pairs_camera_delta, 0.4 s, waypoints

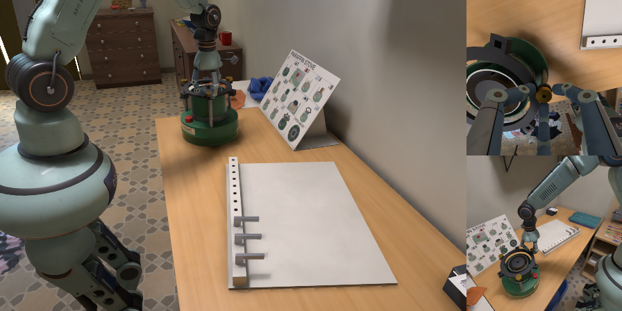R -83 -222 1160, 1 85 53, -52 46 -72, 31, tips 0 -24 146, 20 12 146, -20 11 146. Base. Camera 644, -1 -85 -53

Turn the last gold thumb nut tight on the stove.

position x=+0 y=+0 z=+0 rotation rx=-0.1 ry=-9.3 rz=-5.8 grip=+6 thumb thumb_x=+0 thumb_y=-3 thumb_z=+0 index index_x=+3 index_y=+1 index_z=+0 middle middle_x=-3 middle_y=+2 middle_z=+0 | base forward=+0 left=+0 turn_left=+0.0
